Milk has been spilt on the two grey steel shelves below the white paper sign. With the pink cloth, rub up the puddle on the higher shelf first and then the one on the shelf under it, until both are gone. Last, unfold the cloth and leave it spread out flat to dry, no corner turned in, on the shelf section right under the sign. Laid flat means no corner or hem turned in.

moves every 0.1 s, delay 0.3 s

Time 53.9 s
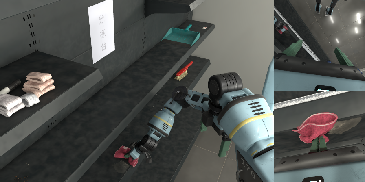C534 R486796523441576529455499410004e564704543 L561653406499600500526500403110e588629340

R513455490
R518455483
R523461477500499499500
R527468471
R529473467501499499500
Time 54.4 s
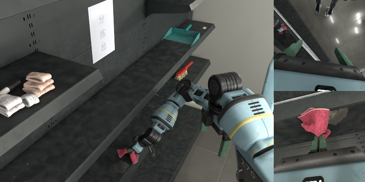C534 R491779519441576529455499411004e570698549 L561653406499600500526500403110e588629340

R529474465
R529472466
R525466471500499500500
R520460477
R515454483501499500500e495489498
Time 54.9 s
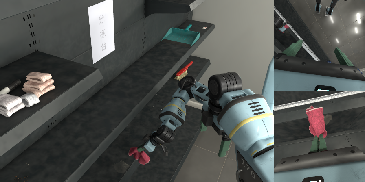C534 R506762502442576528457500410004e572694551 L561653406499600500526500403110e588629340

R510450488501500501500e495486498
R504449494501500501500e497487498
R501448498501500502500e499487499
R500448500501500502500e499486499
R499447501501500502500
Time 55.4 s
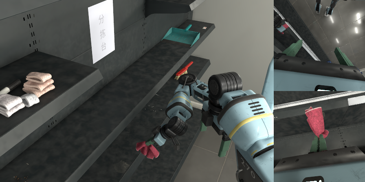C534 R514738492440575528458500409004e570689550 L561653406499600500526500403110e588629340

R499448500502500501500
R499448500502500502500
R498447501
R498448503501501501500
R494449507501501501500
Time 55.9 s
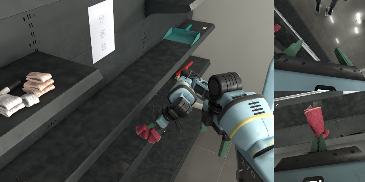C534 R514709492438573529458501409004e570682550 L561653406499600500526500403110e588629340

R490452513
R484459523499501499500e504489502
R478468531499502498500e507493504
R474479537499502497500e508499506
R471489540498502497500
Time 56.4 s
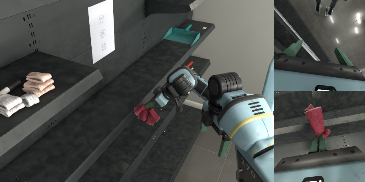C534 R511682496437572530458501409004e566675547 L561653406499600500526500403110e588629340

R470497542498502497500
R470501543498502496500
R470503543498503496500
R471504541498503496500
R474503537499502497500
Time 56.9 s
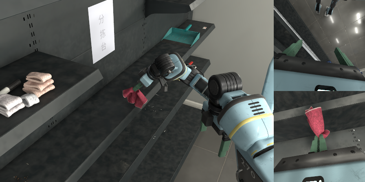C534 R496674518444578529454500411004e570674549 L561653406499600500526500403110e588629340

R478503531499502497500
R483503523
R487502516500501499500
R494501509
R498500502
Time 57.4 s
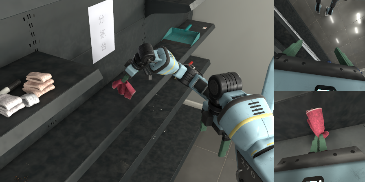C534 R483675538451583528451500413004e568674548 L561653406499600500526500403110e588629340

hold
hold
hold
hold
hold
